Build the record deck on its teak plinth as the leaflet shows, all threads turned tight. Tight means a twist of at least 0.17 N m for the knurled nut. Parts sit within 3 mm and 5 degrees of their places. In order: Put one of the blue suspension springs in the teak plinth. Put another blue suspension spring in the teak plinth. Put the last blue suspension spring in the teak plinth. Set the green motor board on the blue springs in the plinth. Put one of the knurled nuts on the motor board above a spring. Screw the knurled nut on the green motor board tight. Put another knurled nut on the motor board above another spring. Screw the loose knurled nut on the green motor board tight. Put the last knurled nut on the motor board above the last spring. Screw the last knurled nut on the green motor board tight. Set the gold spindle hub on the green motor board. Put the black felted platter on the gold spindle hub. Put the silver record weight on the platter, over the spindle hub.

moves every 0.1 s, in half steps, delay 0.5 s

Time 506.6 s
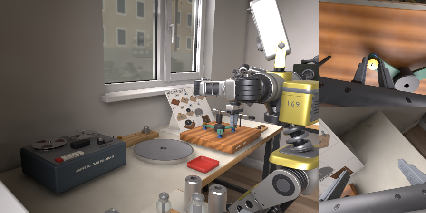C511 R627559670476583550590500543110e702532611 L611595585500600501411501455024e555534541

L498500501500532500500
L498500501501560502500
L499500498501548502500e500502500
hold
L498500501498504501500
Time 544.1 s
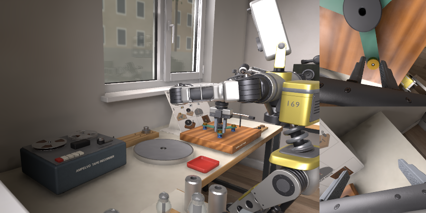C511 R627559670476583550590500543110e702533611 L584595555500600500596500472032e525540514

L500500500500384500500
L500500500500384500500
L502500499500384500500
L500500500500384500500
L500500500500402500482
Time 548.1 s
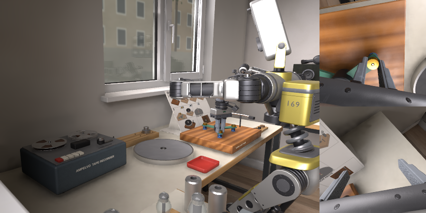C511 R627559670476583550590500543110e702533611 L584595555500600500406500467023e524533515

L498500501500562500500
L499500498498548501500
L499500498499520503500
hold
hold
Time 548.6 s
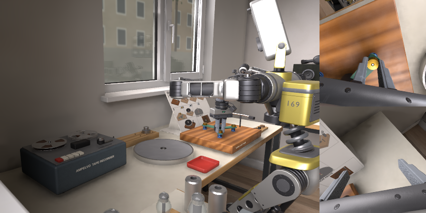C511 R627559670476583550590500543110e702533611 L584595555500600500402500483023e524533515

L497500499500500500511
hold
L500500500
hold
L498486501500498500532
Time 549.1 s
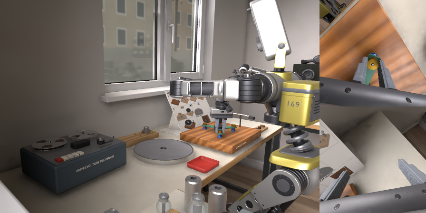C511 R627559670476583550590500543110e702533611 L584595555500600500400500504024e524532515

L490462498501492502500
Re500500500 L470454497502474504500e485466478
L442470495504448504500e475474459
L421486494505432506500e467486443
L414494493505426506500e471490441
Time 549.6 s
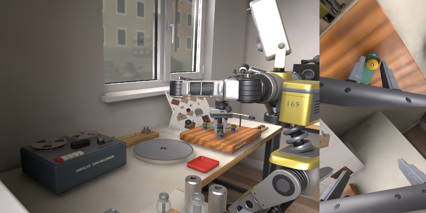C511 R627559670476583550590500543110e702533611 L584594555500600500400500504064e524532515

L414494493507426505500e472496438
L416492492509426505500e476498438
L416494492510426506500e481496443
L414496493510426506500e484496445
L414492493512428505500
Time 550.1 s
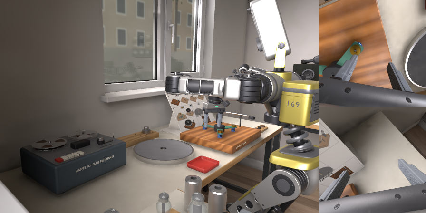C511 R627559670476583550590500543110e702533611 L568587554495600502409496458067e518526504

L416492492513428505500
L416494492515428504500
L416494492514428502500
L416494492516428501500
L417496494519428502500
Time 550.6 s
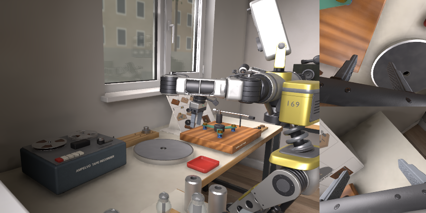C511 R627559670476583550590500543110e702532611 L545585552488599506456500410067e513525488

L415498495519428502500
L416500492519428502500
L416502492521428501500
L416504492522430500500
L416506492521430498500e500500478
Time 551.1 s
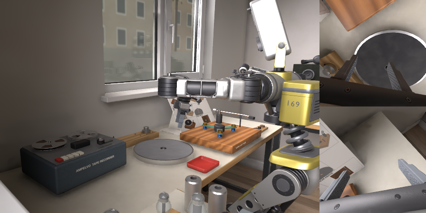C511 R627559670476583550590500543110e702532611 L523584550481598510522514403067e511527476

L416506492523430497500
L417508494524430499500
L417510494526430498500
L416510492528430497500
L416510492528432497500
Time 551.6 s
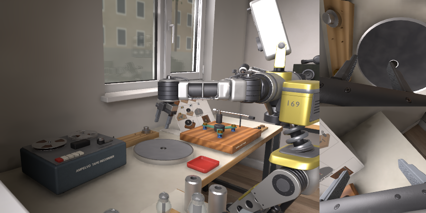C511 R627559670476583550590500543110e702533611 L500584548474596513576529441067e511528469

L416510492528432497500
L417510494530432497500
L417510494531432496500
L418510492531434496500
L417510494533434495500
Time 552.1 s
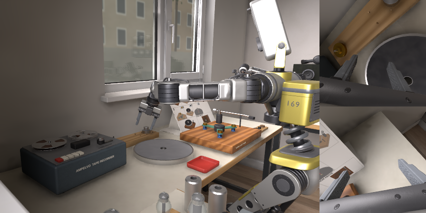C511 R627559670476583550590500543110e702533611 L478587546467593516594532506067e512531467

L417510494533434495500
L426514494530442494500
L444524494525456497500
L465524497515472499500
L486512498506488499500
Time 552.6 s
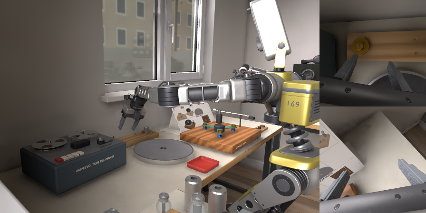C511 R627559670476583550590500543110e702533611 L455590544460590519571517568067e512535470

hold
hold
L500500500
L498512501
L499534503
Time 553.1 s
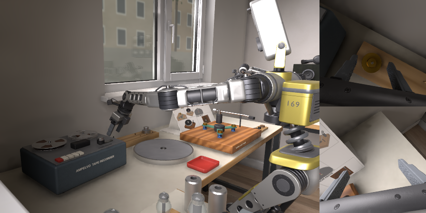C511 R627559670476583550590500543110e702533611 L442594543456588521543500590067e512538476

L501550502
L501552502
L501538502
L500518500
L500504500
hold
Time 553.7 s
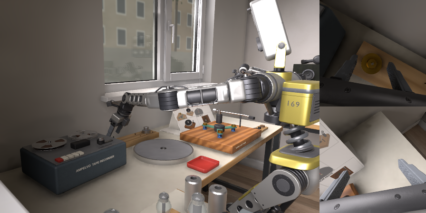C511 R627559670476583550590500543110e702533611 L442599543456588521544500590067e512540477

L500500500500500500477
hold
hold
hold
hold
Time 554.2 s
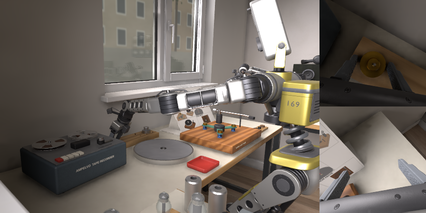C511 R627559670476583550590500543110e702533611 L442605543456587521544500590067e513543478

hold
L500468500e497476490
L508438503500502500500e492466484
L546432508499510498500
L591454517496520497500
L618470522494526496500
L630480525496530496500
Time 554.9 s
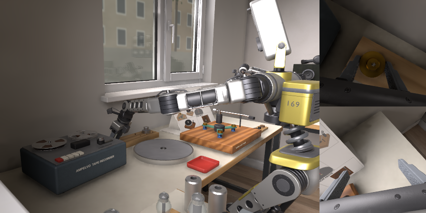C511 R627559670476583550590500543110e702533611 L442604543457588521544500590055e513541478

L635486525497532495500
L637486524497530495500
L637486524498530496500
L636484527498532496500
L636486527498532496500e498494510
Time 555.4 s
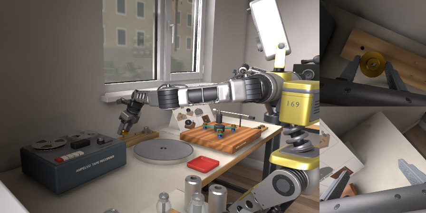C511 R627559670476583550590500543110e702533611 L465592547463589525559502581055e512535466

L638486526498532496500e497494521
L638486526501532497500e497498526
L637484524501530497500e497504535
L637484524502530499500e498500550
L635484525502532499500
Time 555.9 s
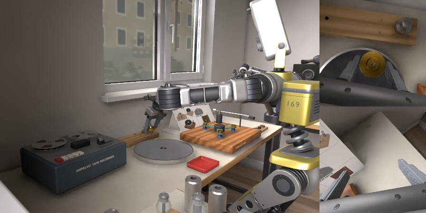C511 R627559670476583550590500543110e702533611 L498589553473591532577501563055e512535464

L635484525504532500500
L635484525504530500500
L635486525504530500500
L635484525504530500500e522502598
L632484524506530499500e532498600
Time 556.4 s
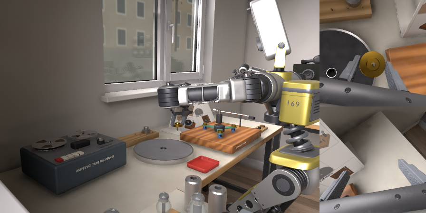C511 R627559670476583550590500543110e702533611 L534585559483591538592500539055e512534475

L624486521507528501500e540498599
L597496517505522502500
L566504512503516501500
L532506506502508499500
hold
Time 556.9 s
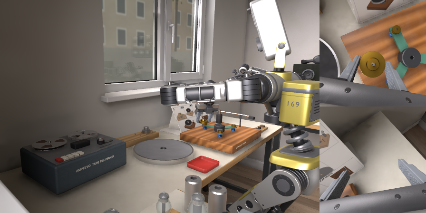C511 R627559670476583550590500543110e702533611 L570582566495589545599499512055e517536499

hold
L499498498
L501498502
L499498516
L500498531
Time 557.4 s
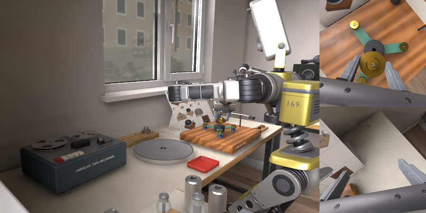C511 R627559670476583550590500543110e702533611 L589582569501588548600500497055e523537512

L501500538
L502502535
L500502527
L501504520
L500508509
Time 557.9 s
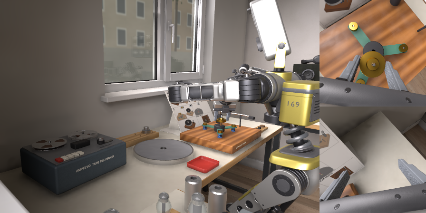C511 R627559670476583550590500543110e702533611 L588582572501588548600500497055e524537513

L501512502
L500518500
L500524500
L499526498
L499522498
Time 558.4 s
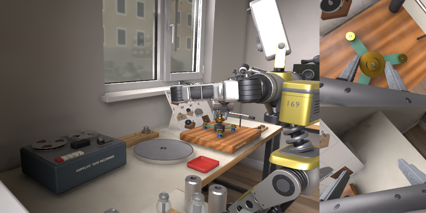C511 R627559670476583550590500543110e702533611 L589584579501588548600500497055e526538516

L499512498
hold
L499500498
hold
E499502
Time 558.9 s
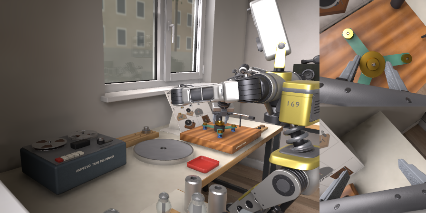C511 R627559670476583550590500543110e702533611 L589589579502587548600500497055e526542515

E496519
E489548
E482579
E478597
E479593
E485567
hold
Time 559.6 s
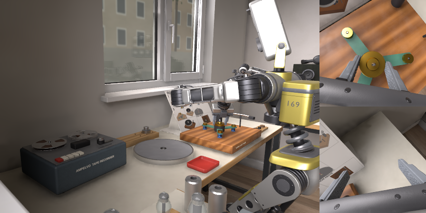C511 R627559670476583550590500543110e702533611 L589590579502587549600500497055e526542515

hold
hold
hold
hold
hold
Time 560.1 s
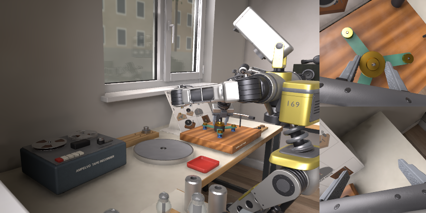C511 R627559670476583550590500543110e702533611 L589590579502587549600500497055e526542515

L499502498498500501512
hold
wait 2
L500500500500500500540
R486500483498492494500 L493480497500502500540
R467502460497480488500 L484456494498504501514
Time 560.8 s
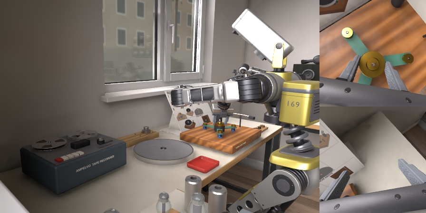C511 R627559670476583550590500543110e702533611 L589590579501588548600500497067e526542515

R442502433495468482500 L452452477494514506500
R426502415492458477500 L417466456489524509500e449456421
R417502404493452474500 L390478444486532511500e442458392
R416504402492448477500e431496518 L383482444486534511500
R418510403490448478500e424494515 L382486450485534510500
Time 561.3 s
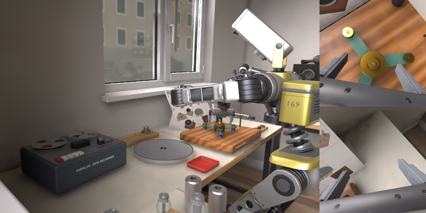C511 R625559668476584549589498546110e700533612 L588587579501588548600500496108e525539514

R418514403490446480500e422492512 L379490456487534509500
R418526403491446482500e419504507 L377500460487536509500
R420534406490444485500 L376502466487536509500
R422544408489444486500 L376508470487536509500
R424554411490446488500 L377518472487538506500
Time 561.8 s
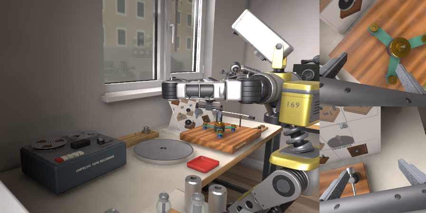C511 R605560644477591534560486579110e683532617 L563579567504592538596507472110e513529489

R426560412489446490500 L378530476487538506500
R428562413490444495500 L380540480487538506500
R429562415489446498500 L383548485488538503500
R430560417489446498500 L387554487489536502500
R440550429492454498500 L405548490492532503500
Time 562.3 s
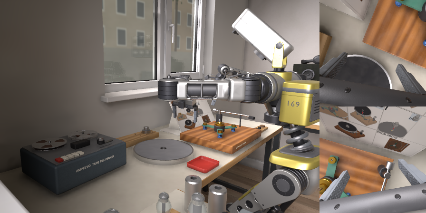C511 R584569619480597514512488599110e662535617 L530580557508597524581508442110e511529472

R455538445494466502500 L428538492492524503500
R475522469497480502500 L457522497495514503500
R490508488498492501500
hold
hold
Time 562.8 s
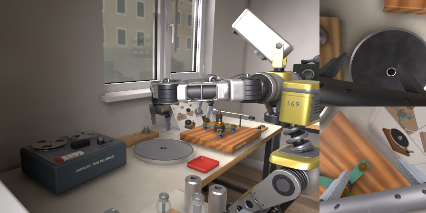C511 R565585596483598495462498592110e643542611 L499591552512599511558502418110e512533477

R501500502 L498500501500500500500
hold
hold
R501500502
hold
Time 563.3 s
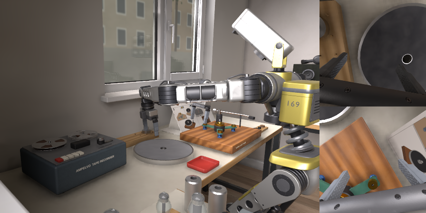C511 R560589590483598491450500587110e639544609 L492595551512599507550500413110e512534481

hold
hold
B500500506
B500500520
R497500499 L499500498 B500500537
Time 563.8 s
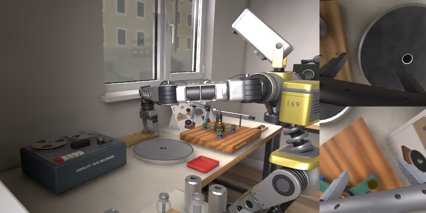C511 R560589591483598491451500587110e640544609 L492595551512599507550500413110e512534481

L500500496 B500500552
R499500498500498500500 L500500496 B500500562
R499500498 B501500567
B501500565
B500500558
B500500545
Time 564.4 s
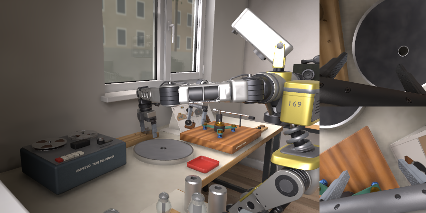C511 R551589583484598489443500582110e629544609 L487595537511599508558500419110e514534469

B500500529
R501500504 L499500502
L499500504
hold
hold
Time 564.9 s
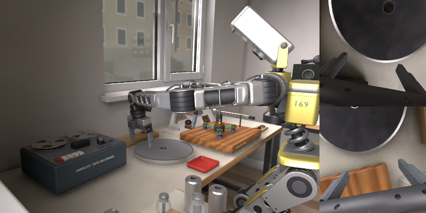C511 R535589562487598486425500567110e605544604 L482595503509599511575500433110e524534442

hold
hold
R500504500 L500502500
R500528500 L500514500
R500552498 L500526500
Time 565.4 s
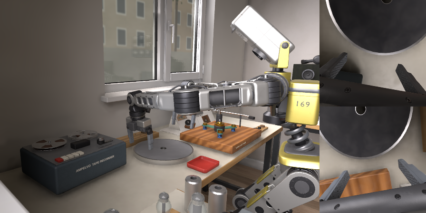C511 R534589560487598486424500565110e603544604 L482595501509599511576500435110e525534441

R500560498 L500532500
R500550498 L500526500
R502530500 L500516500
hold
hold
hold
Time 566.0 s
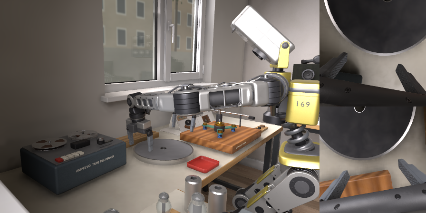C511 R533596560487598486424500565110e603548603 L482599501509599510576500435110e525536441

hold
hold
R498500499
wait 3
R501522498 L501524498
R501546496 L501546496
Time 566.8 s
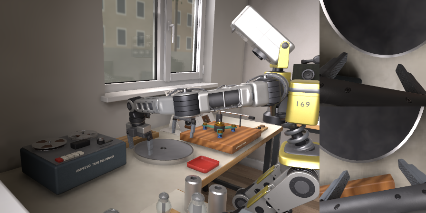C511 R534602560487598486424500565110e604549603 L482602501509599510576500435110e525537441

R501558496 L501558498
R499552496 L503552503
R495532495 L508534506
R491512490 L509512510
R488500486500498500500 L512500514500502500500
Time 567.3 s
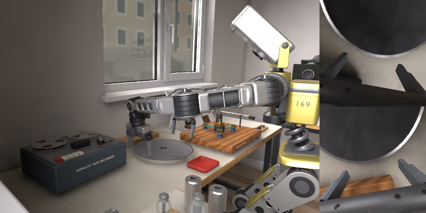C511 R534605559487598486424500565110e604552602 L482605500509599511576500435110e525539442

R488498486 L512498516500504500500
R486498483 L515498519
R482498478499496502500 L520498524501506498500
R482494478 L520494524
R482488478 L521490526
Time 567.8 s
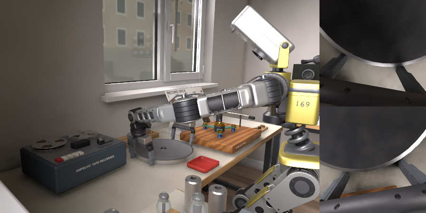C511 R532614557487598486424500565110e603555599 L484614502509599510576500435110e525542443

R482480478 L521482526
R484470475 L521472526
R484462475 L519464526
R484458475 L519464526
R484466477 L519472528
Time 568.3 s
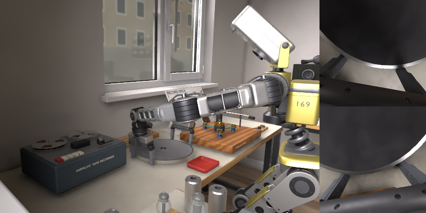C511 R532614558491599489424500565110e601554597 L484614501507600507576500435110e525541444

R484474477
hold
hold
R488466474 L521472528
R493452471490502509500 L521458528511510495500
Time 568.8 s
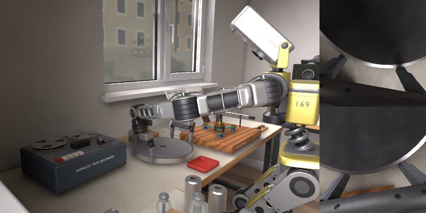C511 R532610558492599490423500564110e600552597 L484610501507600506576499435110e525540443

R502440467490506511500 L524446531511516495500
R513438462490510511500 L528446532509520494500
R517436461492512510500 L531442534509522494500
R517438459492514508500 L533442533509522494500
R517438459490514509500 L533442533511522493500
